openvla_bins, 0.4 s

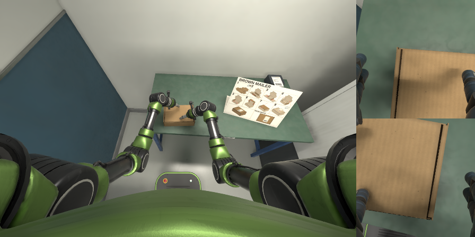R 92 -22 966, -5 9 99, 96 -27 8, 126, tips 0 -75 145, 12 74 147, -12 74 147. L -70 -96 972, -10 7 99, 99 2 10, 126, tips 0 75 146, 12 -74 147, -12 -74 147. Base. Head 0 62. Camera 937, 0 -47 -88

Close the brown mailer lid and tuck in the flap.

128 128 129 128 128 128 255 128 128 128 128 128 128 128 128 128 128 128 128 128 128 128 255 128 128 128 128 128 128 128 128 128 128 128 128 128 128
